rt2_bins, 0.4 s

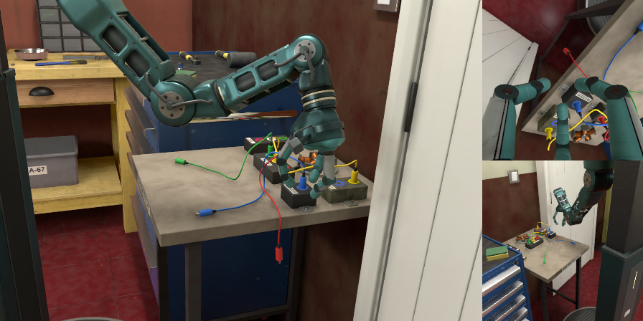R 549 -146 890, -6 18 -98, -37 91 19, 43, tips 0 -30 153, 25 15 152, -26 15 152. Base. Camera 338 -949 1246, 9 93 -36, 100 -9 3

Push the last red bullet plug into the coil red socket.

0 107 112 63 153 140 98 181 128 128 128 128 128 128 128 128 128 128 128 128
